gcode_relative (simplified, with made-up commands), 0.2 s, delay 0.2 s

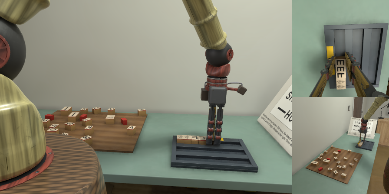R 385 -536 42, 0 1 -100, -97 26 0, 33. Base. Camera -392 -195 386, 96 -14 -25, -14 -99 0

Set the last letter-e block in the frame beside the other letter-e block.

G91 G1 X-0.1 Y-0.3 Z0.0 A0.2 B-0.1 C0.0 S44.0
